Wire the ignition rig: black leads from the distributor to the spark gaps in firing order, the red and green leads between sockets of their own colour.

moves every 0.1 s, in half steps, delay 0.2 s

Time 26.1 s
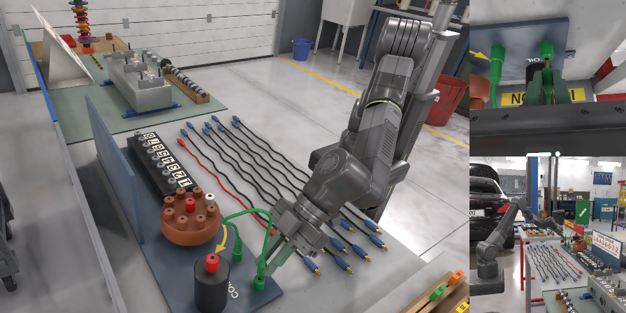C535 R521632340444575465554500416014e596545429

R501520503
R501524503499500497500
R501534503502500494500
R501536503
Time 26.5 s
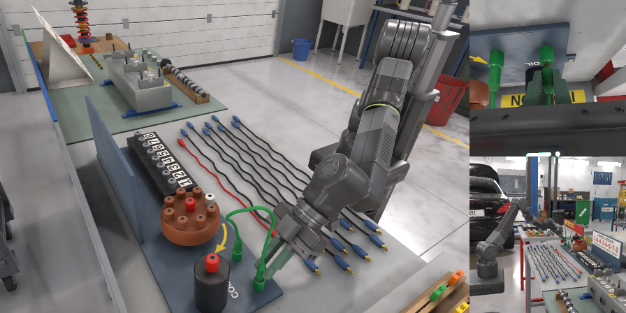C535 R520635340444575465554500416014e596546428

R501544503
R501548503506500492500
R501542503
R501540503
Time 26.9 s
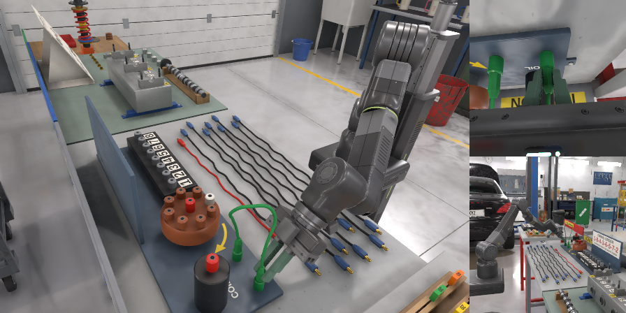C535 R520637340444574464554499416014e595547428

R501530503505500496500
R501516503
R502504504502500497500
R502494504501500498500
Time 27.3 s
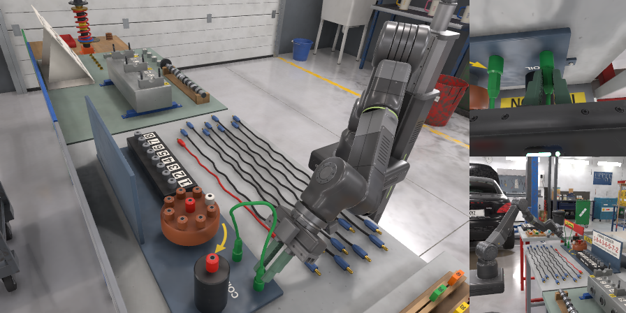C535 R520637340444575464554500416014e595547427

R502492504
hold
hold
R502496504
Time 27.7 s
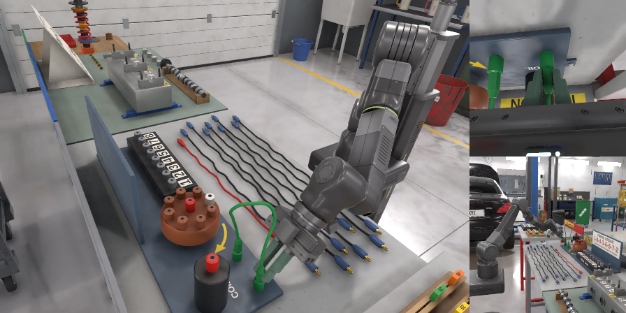C535 R520637340445575465554500416014e595546428

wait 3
R502496504500500500510
R502496504500500500509
hold
hold
R504494505
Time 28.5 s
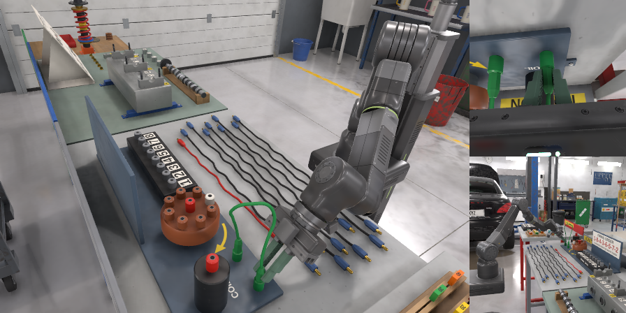C535 R520637340445575465554500416024e595546428

R511482509
R524464518502504497500
R540448531505512489500
R548438539510524481500
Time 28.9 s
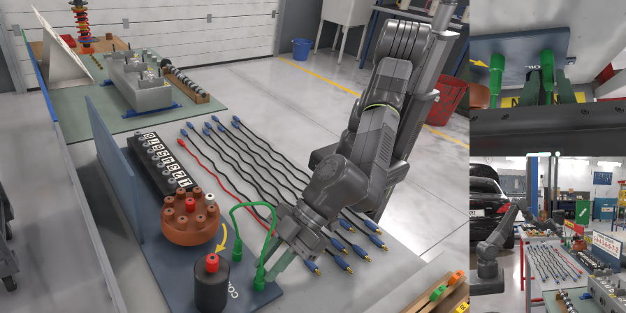C535 R521635341445575465554500416023e596545429

R548442546515534467500
R543452550516542458500
R534462558515546452500
R524472566513548448500
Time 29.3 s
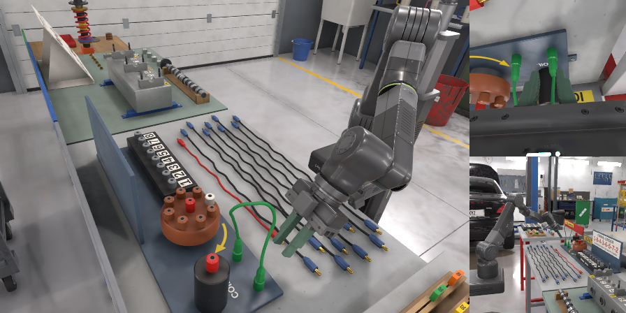C535 R531623349452585478539499408023e602539435

R510484572508548448500
R499498574503548449500
R489508572498548448500
R482514567494548448500
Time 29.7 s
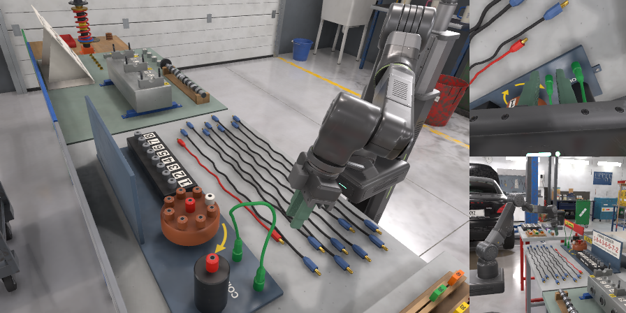C535 R536617361481598498506499400023e598538437

R477518559490548450500
R477520557484548451500
R474520554480548453500
R473520552477546456500
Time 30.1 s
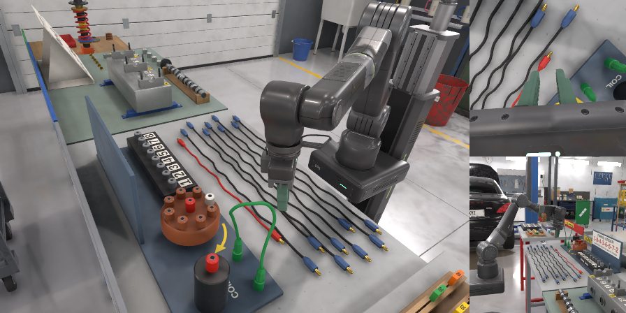C535 R533620375517598493470499405023e587539442

R471522548473546458500
R472524542470546461500
R478530529469544467500
R488532514472536474500
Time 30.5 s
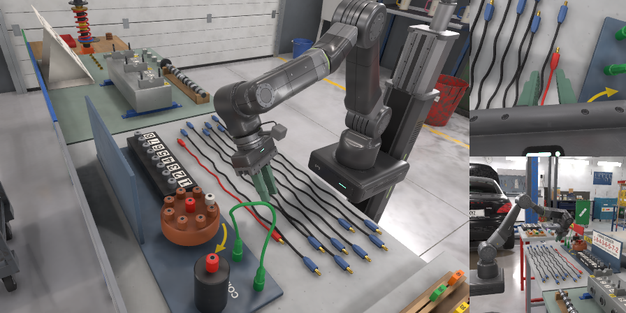C535 R527625386542585467439499421023e575539452

R499528502479524481500
R503520495488514490500
R505510496
hold
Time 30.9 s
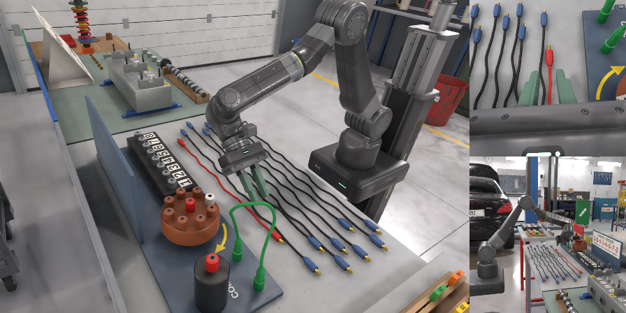C535 R524632389545566440420500440023e568541459

hold
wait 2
R503500499
hold
R503500499
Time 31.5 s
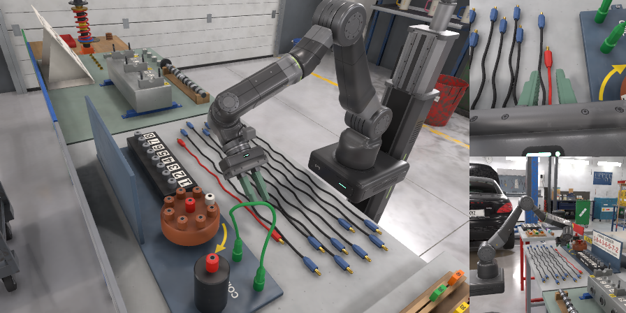C535 R524633389544564438419500442023e568541459

hold
hold
R509506489
R515516477
R525532462
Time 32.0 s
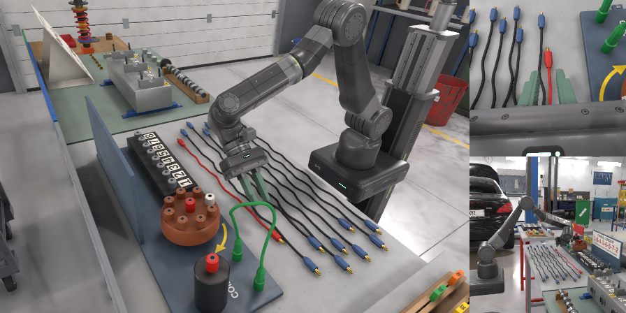C535 R524633388544564438419500442023e568541458

R531540453
R533540454
R527534463
R518524476
